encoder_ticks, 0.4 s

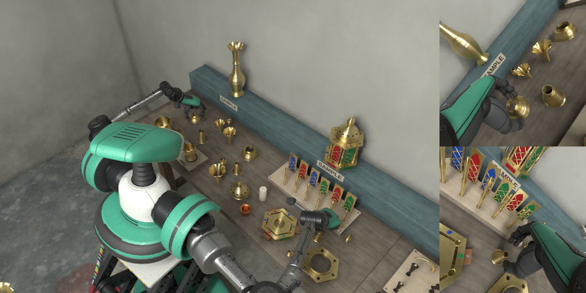R joints 83 107 -82 121 71 -46 31, 436 -460 68, 0 0 -100, 99 -14 0, 38, tips 15 20 124, 24 73 125, 6 74 125, -10 40 66, -21 39 60. L joints 62 63 -43 92 80 -64 -11, 594 314 87, 1 -1 -100, -86 51 -2, 47, tips 15 -11 124, 23 -73 126, 6 -73 125, -10 -43 56, -22 -42 51. Torso joints 189. Base. Camera -245 -652 1208, 49 48 -73, 65 -76 -7
2993,3270,1118,3424,2861,1523,2401,38,15,20,124,24,73,125,6,74,125,-10,40,66,-21,39,60,2754,2759,1564,3097,2961,1316,1923,47,15,-11,124,23,-73,126,6,-73,125,-10,-43,56,-22,-42,51,189,0,0,2048

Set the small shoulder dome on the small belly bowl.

2992,3270,1117,3423,2860,1525,2401,39,15,20,124,24,73,125,6,73,125,-10,40,66,-21,39,60,2761,2792,1564,3240,3026,1277,1911,32,16,-27,123,22,-65,124,6,-65,123,-10,-43,55,-22,-42,51,189,0,0,2048
